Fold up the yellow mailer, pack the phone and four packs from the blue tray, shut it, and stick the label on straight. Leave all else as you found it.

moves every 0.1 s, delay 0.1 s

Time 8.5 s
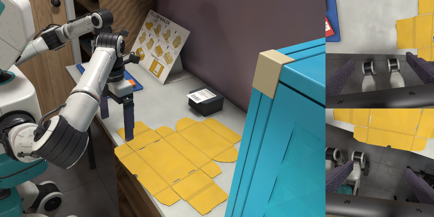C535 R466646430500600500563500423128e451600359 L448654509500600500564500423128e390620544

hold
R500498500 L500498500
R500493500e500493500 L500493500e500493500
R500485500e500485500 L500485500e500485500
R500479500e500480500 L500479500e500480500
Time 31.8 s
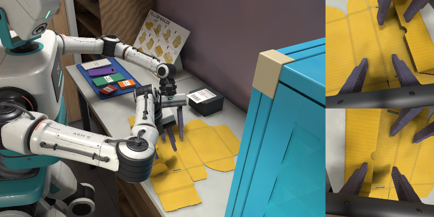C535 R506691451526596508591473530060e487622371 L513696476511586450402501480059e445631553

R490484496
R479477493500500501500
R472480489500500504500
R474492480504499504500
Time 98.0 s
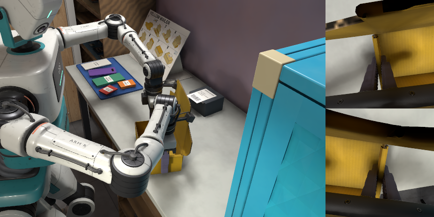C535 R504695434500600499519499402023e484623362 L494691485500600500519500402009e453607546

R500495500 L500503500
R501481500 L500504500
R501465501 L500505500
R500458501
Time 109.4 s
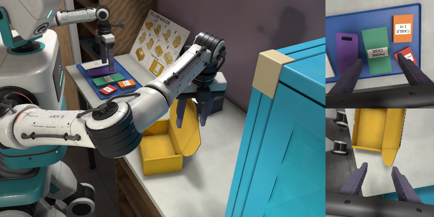C535 R522636424493598520598503520060e479588355 L434674591501600499551499414087e360615576

L501500500
hold
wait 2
R500499500 L501499500
hold
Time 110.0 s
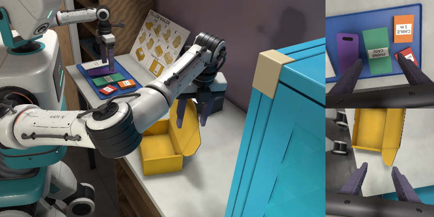C535 R522636424493598520598503520060e479588355 L434674591500600500551500414087e361615577

hold
hold
L498521501500499500503
L496541502
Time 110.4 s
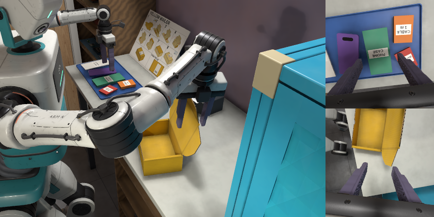C535 R522636423493598520598503520060e479588355 L434678591500600500551500414087e360615577

L496541502
L499532501
L500524500
L500517500e501502500
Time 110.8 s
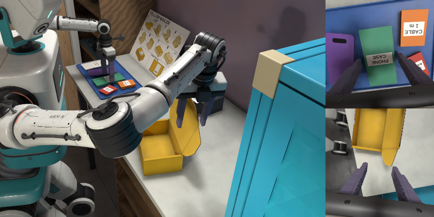C535 R522636424493598520598503520060e479588355 L433693592500600500552500414090e360614577

L500509500e498505499
Le500502500
hold
hold
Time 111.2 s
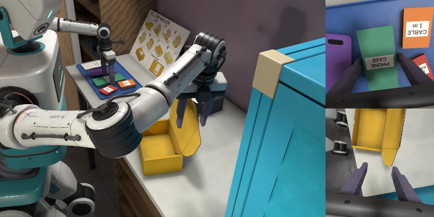C535 R522636424493598520598503520060e479588355 L433695592500600500552500414090e360615577

R500500500 L499500500500500500460
L499500500500500500460
L500500500500500500460
hold
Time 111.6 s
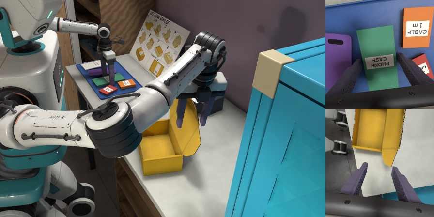C535 R522636424493598520598503520060e479588355 L433695592500600500552500414090e360615577

L500500500500500500460
L500500500500500500490
L500496500500500500490
L501474499500501500490
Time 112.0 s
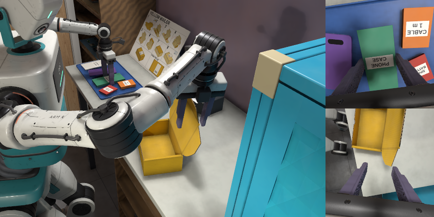C535 R522636424493598520598503520060e479588355 L433695592500600500552500414075e360615576

L503453494500502500500
L510455478500509500500
L519468462500516500500
L525482452499520501500
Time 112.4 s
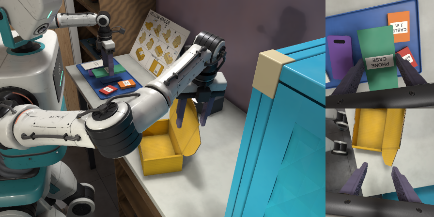C535 R522636424493598520598503520060e479588355 L437677583501600501540500408075e362614577

L527492447499522501500
L527496445499523500500
L527496445499522500500
L527495445499522499500
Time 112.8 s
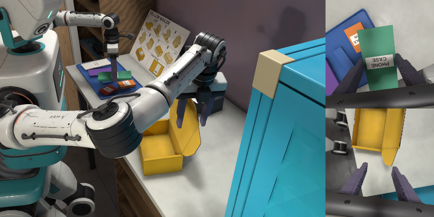C535 R522636424493598520598503520060e479588355 L449674558500600500506500400075e378610581

Re500499500 L527495446499523499500e548485503
L527496446499523500500
L527495446500522500500
L526496445499522500500
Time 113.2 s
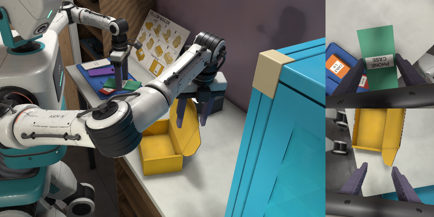C535 R522636424493598520598503520060e479588355 L459672537500600500475500403075e395605581

L527495446499522499500
L528496446499522499500e557487477
L528497446499522499500e556486470
L527497446500522499500
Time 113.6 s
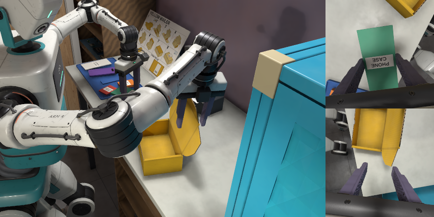C535 R522636424493598519598503520060e479588355 L471670512500600500444500417075e422599573

L527498446500523499500
L528500446499523500500
L530501447499522500500
L530502448499522499500e536501454
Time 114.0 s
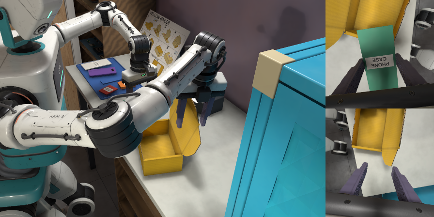C535 R522636424493598519598503520060e479588355 L482670488499600500419500442075e445597556

L530504448499523498500e531501452
L531506448500523499500
L530507452500521499500
L519504471499512499500
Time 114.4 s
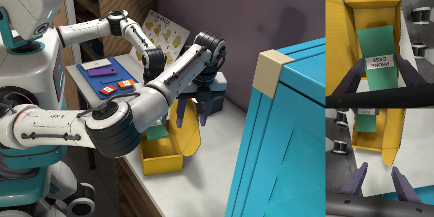C535 R522636424493598519598503520060e479588355 L495672464499600501404499473075e459598533

L507501492
L502499502499500498500
hold
L501500501
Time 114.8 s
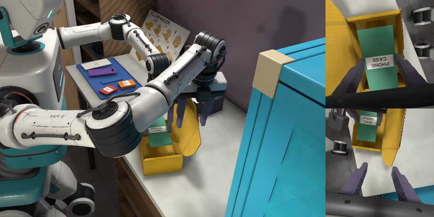C535 R522636424493598520598503520060e479588355 L498673459501600500402501480075e462600525

hold
hold
L501516500
L501532500
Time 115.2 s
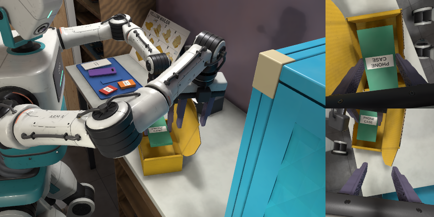C535 R522636424493598520598503520060e479588355 L498676459501600500402501480075e462602525

L501538500e502516498
L501537500500501500500
L501531500
L500524500
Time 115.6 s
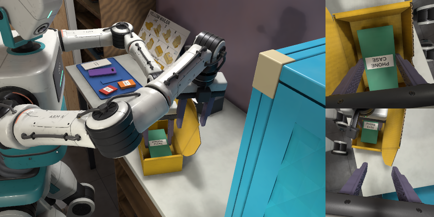C535 R522636423493598520598503520060e479588355 L499690459500600500402500481075e463608524

L500518500
L500513500
L500506500
L500502500
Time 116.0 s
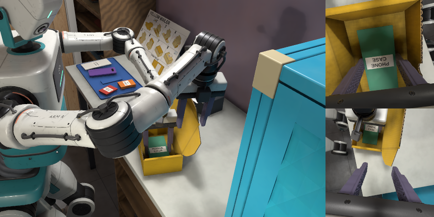C535 R522636424493598520598503520060e479588355 L499697459500600500402500481075e463613523

hold
hold
L500500500
hold
hold
hold
L500500500500500500514
L500500500500500500510
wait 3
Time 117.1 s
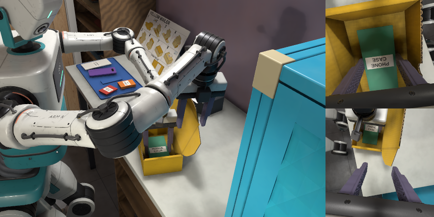C535 R522636424493598520598503520060e479588355 L499697459500600500402500481085e463613523

hold
L500490500
L500465500
L498446505500498500500
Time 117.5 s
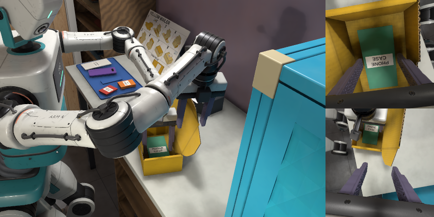C535 R522636424493598520598503520060e479588355 L499690459501600500402501481085e463609524

L490444517500494500500e491468521
L481456532500490500500e484472535
L474476546500486501500e476485548
L469492555500483501500e469494554
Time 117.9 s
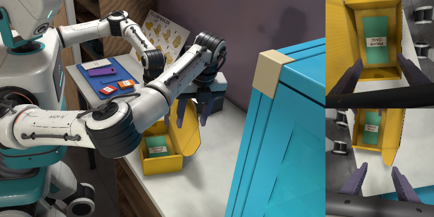C535 R522636423493598520598503520060e479588355 L493672469502600500405501470085e459599533

L467498558500481501500e463496553
L467499559500481501500
L467500559500481501500
L468500559500481502500
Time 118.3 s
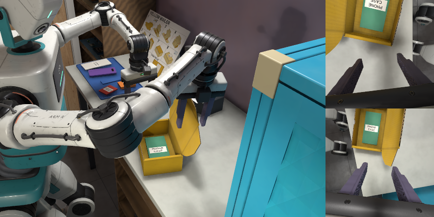C535 R522636424493598520598503520060e479588355 L478670499502600499419501441085e437598563

L468501559501482502500
L468502559501482501500e439507532
L468502559500481501500e436508525
L469502560500481501500
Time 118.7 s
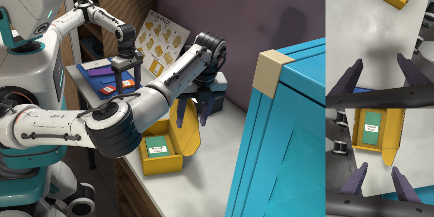C535 R522636424493598520598503520060e479588355 L464670525502600499439500421085e410602578

L469502560501481501500
L468503560501481501500
L469503560501481501500
L469503560501481501500
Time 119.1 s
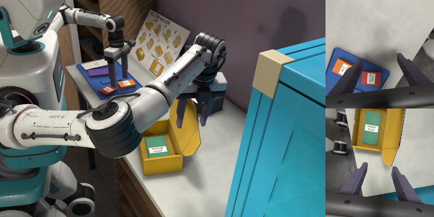C535 R522636424493598520598503520060e479588355 L451671551502600499464500407085e381609582

L469503560500481501500
L469503560500481501500
L468503560501482501500e469511489
L468503560501482501500e475511490
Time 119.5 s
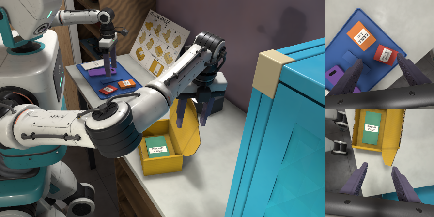C535 R522636424493598520598503520060e479588355 L438672578501600499492499400085e362614577

L469503560501481501500e482508492
L469503560501481501500e487504494
L468502560501481501500e492502496
L468502560501481501500e498501499
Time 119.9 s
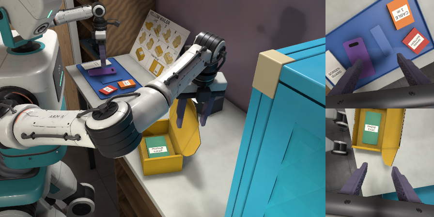C535 R522636424493598520598503520060e479588355 L426673601501600499517498401085e357616575

L469503561501481501500
L469502561502481501500
L469502561502481501500
L474502550502485501500
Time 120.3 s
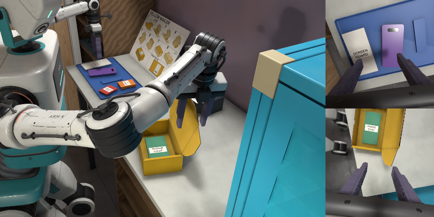C535 R522636424493598520598503520060e479588355 L413673627501600499545498411085e358616576

L486501527502492500500
hold
L499500502
L500501501501500501500
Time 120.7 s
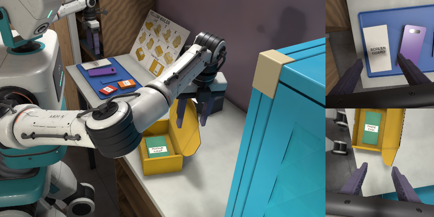C535 R522636423493598520598503520060e479588355 L408674637501600499554499416085e363614577

hold
L500508501500500500503
L499527502500500500500
L499541502
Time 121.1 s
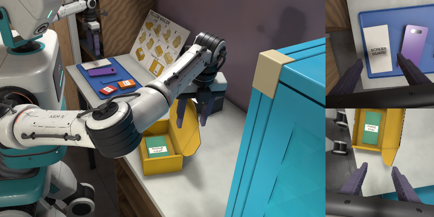C535 R522636423493598520598503520060e479588355 L408677638501600500554499416085e363614577

L500539502e502503500
L500530501e503504501
L501521500
L500515500
